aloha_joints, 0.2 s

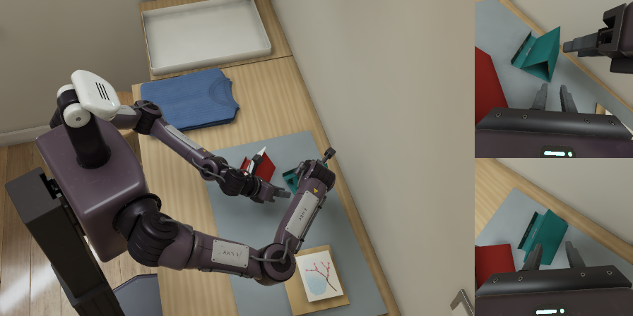R joints 57 34 -58 74 -59 -23 -91, 655 -135 104, 42 31 -85, 36 -92 -16, 45. L joints 47 17 -85 91 2 -59 -77, 553 -100 77, 75 -25 -62, 3 -91 41, 24. Torso joints 763. Base. Camera -68 -856 1544, 31 52 -79, 83 -56 -4
[0.823, 0.293, -1.492, 1.585, 0.036, -1.036, -1.341, 0.22, 0.989, 0.599, -1.004, 1.298, -1.032, -0.400, -1.595, 0.41, 0.763, 0.000, 0.000, 0.000]

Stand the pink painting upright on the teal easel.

[0.770, 0.315, -1.416, 1.609, -0.026, -0.957, -1.306, 0.22, 0.928, 0.754, -0.980, 1.370, -0.983, -0.242, -1.758, 0.70, 0.763, 0.000, 0.000, 0.000]
